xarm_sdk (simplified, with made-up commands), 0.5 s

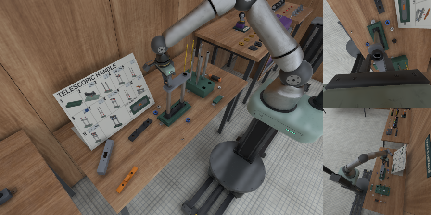R 321 -463 992, -20 5 -98, -26 -96 0, 33. Base. Camera 897 41 1633, -49 -46 -74, -69 72 0
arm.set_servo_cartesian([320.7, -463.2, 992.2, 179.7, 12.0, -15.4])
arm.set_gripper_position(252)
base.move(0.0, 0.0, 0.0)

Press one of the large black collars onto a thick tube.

arm.set_servo_cartesian([306.2, -458.8, 972.5, 179.8, 12.0, -15.3])
arm.set_gripper_position(175)
